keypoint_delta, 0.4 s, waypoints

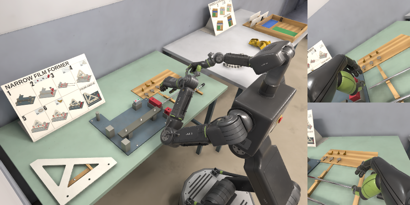R 288 894 1280, -47 72 -50, -72 2 70, 29, tips 15 25 124, 23 69 125, 6 69 125, -10 40 67, -21 39 60. L 126 845 1063, -14 96 26, 72 28 -64, 18, tips 15 -30 124, 21 -63 125, 4 -63 126, -12 -64 122, -28 -66 110. Base. Camera 980, 3 67 75, 100 -5 0

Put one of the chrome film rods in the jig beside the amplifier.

R574550570478465481483463473t500500500i500500500m500500500r500500500l501500500 L536568609523501455529518452t500500500i500500500m500499499r500500500l500500500 B500500500
